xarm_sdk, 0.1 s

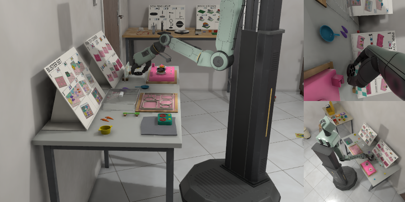R 330 -474 60, -7 -60 -80, 99 -11 0, 30, tips 19 22 148, 19 88 150, 8 53 80, -13 49 72. Base. Camera 1319 1229 601, -50 -79 -35, -84 54 -1
arm.set_servo_cartesian([329.9, -473.7, 60.2, 179.9, 37.1, 83.5])
arm.set_gripper_position(218)
arm.move_thumb(19.1, 21.9, 148.4)
arm.move_index(19.3, 88.4, 150.0)
arm.move_middle(7.8, 52.8, 80.3)
arm.move_ring(-13.3, 48.5, 72.4)
base.move(0.0, 0.0, 0.0)

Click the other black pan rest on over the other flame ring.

arm.set_servo_cartesian([295.0, -494.2, 81.3, 179.9, 37.1, 84.9])
arm.set_gripper_position(107)
arm.move_thumb(20.0, 29.9, 147.4)
arm.move_index(20.2, 81.5, 149.1)
arm.move_middle(7.8, 52.8, 77.3)
arm.move_ring(-13.3, 49.6, 69.8)
